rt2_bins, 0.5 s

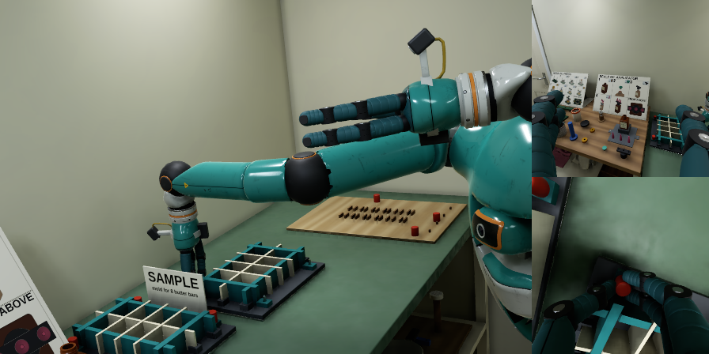R 594 -443 844, -2 -6 -100, -42 -91 6, 5, tips 0 -12 144, 12 11 146, -12 10 146. L 511 170 1260, 86 -50 -7, -51 -86 -8, 126, tips 0 75 145, 12 -74 147, -12 -74 147. Base. Camera 789 851 1394, -27 -93 -25, -94 31 -11

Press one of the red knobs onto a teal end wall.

0 128 128 135 128 128 128 255 128 112 137 128 141 134 128 141 134 128 128 128 128 128 128 0 128 128 128 128 128 128 128 128 128 128 128 128
